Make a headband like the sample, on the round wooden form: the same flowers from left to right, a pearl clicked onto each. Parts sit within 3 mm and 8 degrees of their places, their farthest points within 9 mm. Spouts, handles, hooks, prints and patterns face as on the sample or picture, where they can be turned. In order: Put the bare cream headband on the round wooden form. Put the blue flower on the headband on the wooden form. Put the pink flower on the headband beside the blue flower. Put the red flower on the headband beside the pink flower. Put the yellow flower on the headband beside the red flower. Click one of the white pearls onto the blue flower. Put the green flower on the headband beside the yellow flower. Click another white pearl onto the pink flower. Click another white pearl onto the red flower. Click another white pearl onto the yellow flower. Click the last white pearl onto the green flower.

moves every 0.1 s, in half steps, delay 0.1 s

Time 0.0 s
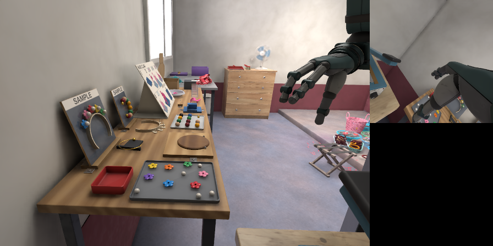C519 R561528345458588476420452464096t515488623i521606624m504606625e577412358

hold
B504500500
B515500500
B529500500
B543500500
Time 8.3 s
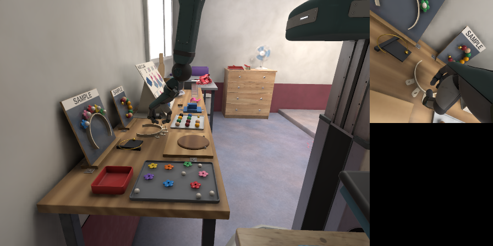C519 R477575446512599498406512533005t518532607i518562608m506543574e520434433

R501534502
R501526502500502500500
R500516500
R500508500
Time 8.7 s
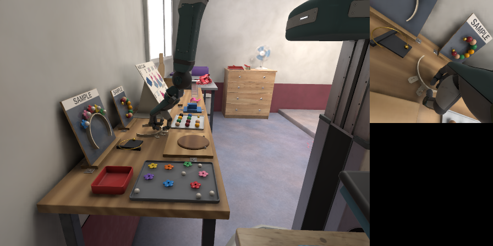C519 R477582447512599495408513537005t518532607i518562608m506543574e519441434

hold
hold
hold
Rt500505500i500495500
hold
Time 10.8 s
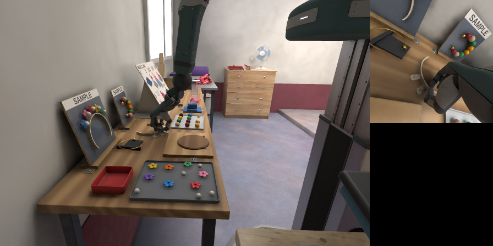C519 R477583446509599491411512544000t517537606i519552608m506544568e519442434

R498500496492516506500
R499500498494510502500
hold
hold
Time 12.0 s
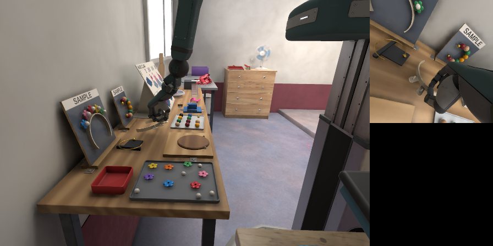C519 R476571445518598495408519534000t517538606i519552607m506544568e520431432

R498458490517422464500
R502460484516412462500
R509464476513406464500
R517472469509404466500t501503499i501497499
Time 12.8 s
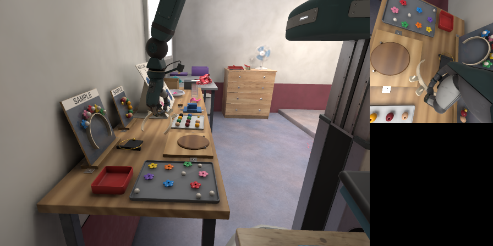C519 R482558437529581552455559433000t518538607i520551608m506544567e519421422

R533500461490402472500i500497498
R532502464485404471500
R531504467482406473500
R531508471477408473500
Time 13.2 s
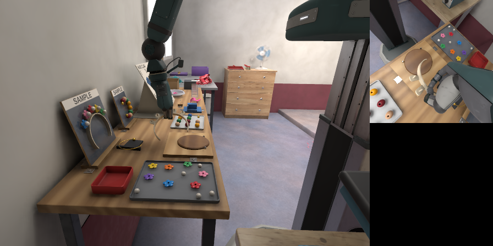C519 R488558429505582557522555419000t518538607i519551608m506544567e517422415

R528518475473410473500
R522526480469414474500
R514532487466424478500
R511538491468436481500
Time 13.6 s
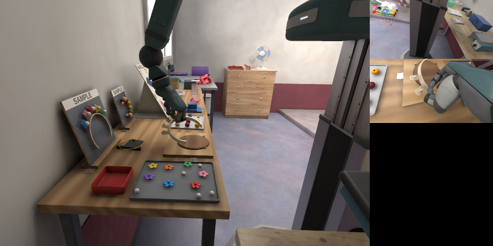C519 R493563423490592537576531443000t518538607i519551608m506544567e515427412

R508542494474450485500
R508542492478462490500
R506540493486476493500
R506534493492488497500
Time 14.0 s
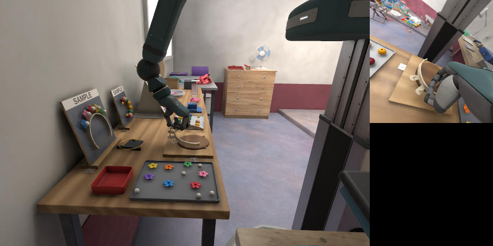C519 R494572421491598516594514468000t518538607i519551608m506544567e514438413

R505522496497494499500
hold
hold
hold
hold
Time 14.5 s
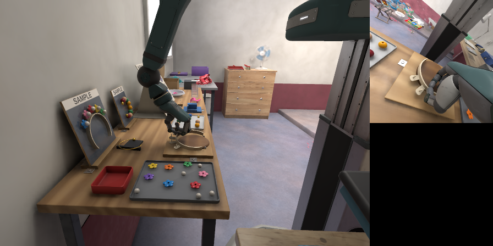C519 R495576420491599513595512472000t518538607i519551608m506544567e513443412

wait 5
R498502501498498490500
R496506502495496483500
R499512503495496485500
R498514501496498491500
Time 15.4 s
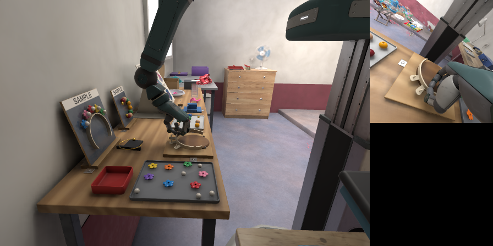C519 R495576420497599511596506473000t518538607i519551608m506544567e513447412

R500512500
R500512500
hold
R500502500500500500500
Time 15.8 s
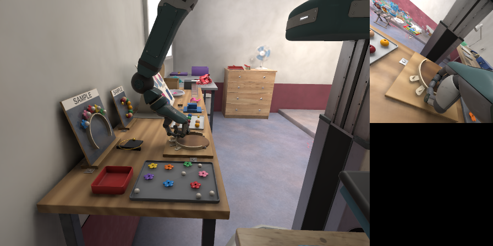C519 R495579420501600510597501474000t518538607i519551608m506544567e513452413

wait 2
R502504499t501508496i501494497
R502508499t501514492i502489493
R502514499t502519488i503485489m500501498
R502520499
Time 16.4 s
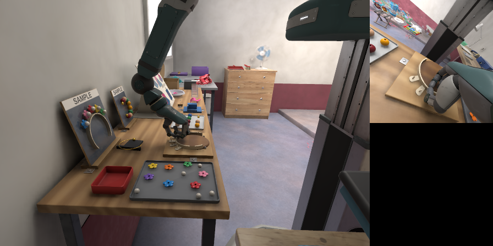C519 R495579420501600510596502474000t518538606i519551607m506544567e513452413

R502520499i503484489m500500497
R502518499t502518489m500501498
R500506500m500501498
R500500500
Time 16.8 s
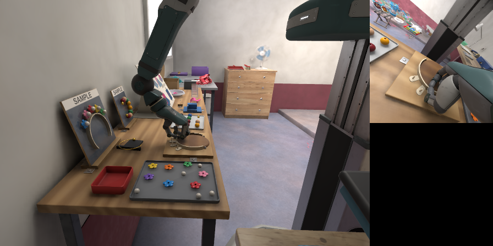C519 R495580420501600510597502474000t518538605i519552608m506545564e514453413

R500498500
hold
hold
Rt501509495i501491494
R500500500t500500499i500499500
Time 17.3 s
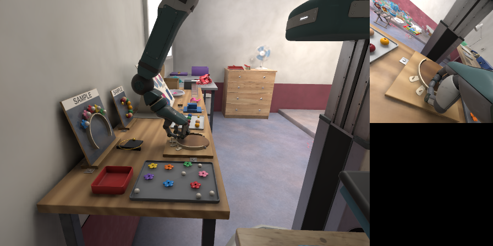C519 R495579420501600510597501474000t517538606i519552609m506545563e514453413

Rt500497500i500502500
Rt499495500i498504500
Rt500490500i499513499m500499503
Rt500494501i498511499m500498507
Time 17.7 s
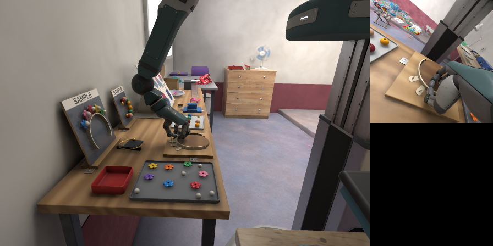C519 R495579420501600510596501474000t518536606i520553609m506545563e514453413

Rm500498507
Ri499502500m500499507
Rm500500505
hold
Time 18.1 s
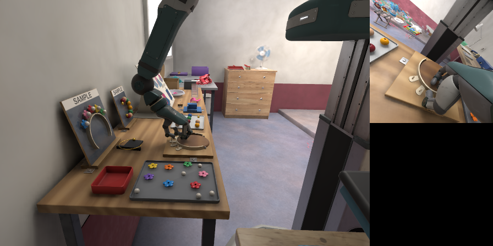C519 R495579420501600510597501474008t518530607i518564608m506543570e514453413

hold
R500490500t499493501i499506500
R500478500
R501464497503504503500
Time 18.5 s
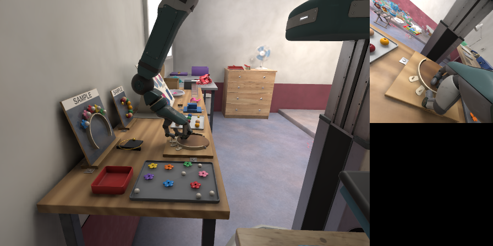C519 R495579420501600510597502474010t517529607i518565608m506543574e513452413

R501458493508508503500t500498499
R500460480514512507500
R501468467521518513500t500500499
R501482456526526519500
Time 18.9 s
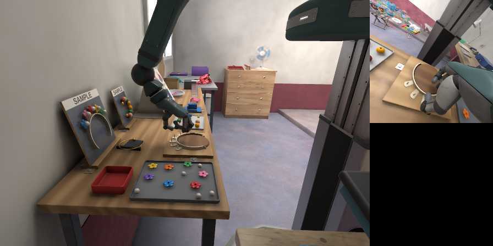C519 R495571419499599515595506469018t517524607i517570608m506543574e513442411

R500494450530534524500
R499500448530544528500
R497502449529552531500
R498502451525556533500
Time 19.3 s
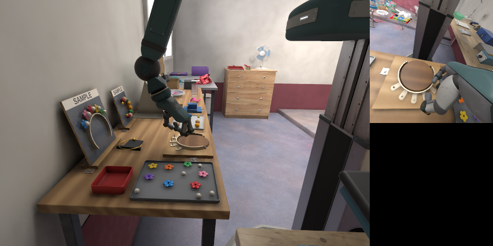C519 R495568409489592537582530451018t517524607i517570608m506543574e514433401

R496500451519558533500
R497500453513560534500
R495500454508562534500
R495502454504566533500
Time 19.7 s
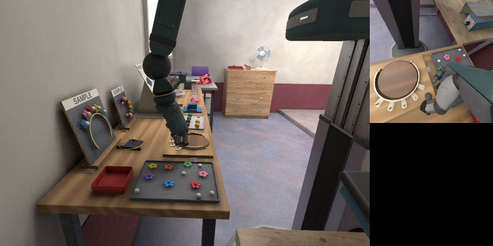C519 R494568398488582556546554430018t517524607i517570608m506543574e515428391

R495500454499566533500
R495500454493566534500
R495500454488566532500
R495498452482568530500
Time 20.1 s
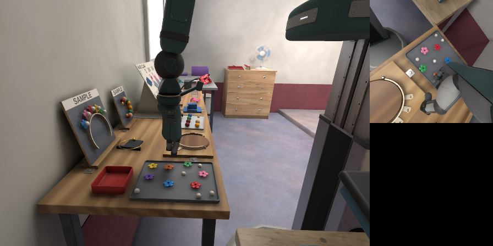C519 R493568388496581559495559419018t517524607i517570608m506543574e517424385

R496498451478568529500
R497498453473568527500
R497498453467568525500
R497498453465566524500
